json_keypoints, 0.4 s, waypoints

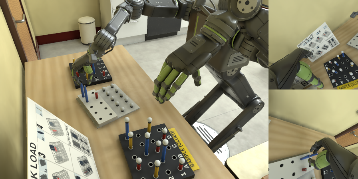R 656 -61 138, -1 0 -100, 87 -49 -1, 22, tips 15 28 124, 24 65 126, 6 65 125, -10 40 66, -22 39 59. L 477 370 359, 0 0 -100, -100 0 0, 96, tips 15 12 123, 21 -106 124, 4 -106 125, -13 -107 122, -28 -104 102. Base. Camera 737 717 678, -30 -73 -61, -93 38 0
{"right": {"points": [657.0, -60.9, 257.8, 638.0, -50.4, 138.0, 674.7, -71.1, 137.7], "thumb": [14.9, 28.0, 124.2], "index": [23.9, 65.2, 125.5], "middle": [6.0, 65.2, 124.9], "ring": [-9.8, 39.9, 66.1], "little": [-21.7, 39.0, 59.3]}, "left": {"points": [477.5, 370.1, 479.3, 419.3, 370.1, 359.4, 535.3, 370.1, 359.2], "thumb": [15.0, 12.0, 123.1], "index": [21.1, -105.7, 124.2], "middle": [4.0, -106.2, 125.3], "ring": [-12.6, -106.9, 121.5], "little": [-28.2, -104.4, 102.2]}, "base": [0.0, 0.0, 0.000]}

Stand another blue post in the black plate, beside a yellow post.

{"right": {"points": [657.9, -59.5, 235.7, 645.4, -52.8, 115.8, 668.9, -66.1, 115.6], "thumb": [15.0, 35.7, 124.3], "index": [24.0, 54.5, 125.7], "middle": [6.0, 58.0, 125.0], "little": [-21.6, 39.0, 59.3]}, "left": {"points": [477.6, 369.8, 479.4, 419.3, 369.9, 359.6, 535.3, 369.9, 359.2]}, "base": [-0.1, 0.0, 0.000]}
